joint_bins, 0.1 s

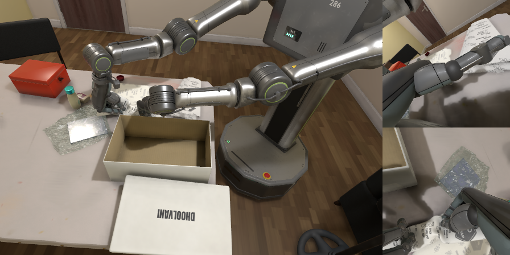R joints 63 18 34 14 -94 4, 785 -325 739, -58 -2 -82, 82 -9 -57, 0, tips 15 47 149, 21 60 149, 8 54 74, -12 51 66, -26 50 60. L joints 70 -14 25 43 -79 -80, 698 -191 735, 3 -4 -100, 25 97 -3, 83, tips 146 -24 50, 25 -125 148, 5 -125 149, -15 -125 145, -32 -83 130. Torso joints 609. Camera 997 336 1367, -46 -49 -74, -78 62 7

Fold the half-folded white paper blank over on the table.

131 126 124 123 129 121 0 128 128 128 128 128 128 128 128 128 128 128 128 128 128 128 128 128 128 128 128 128 184 128 128 128 128 128 128 128 128 128 128 128 128 128 128 128 128
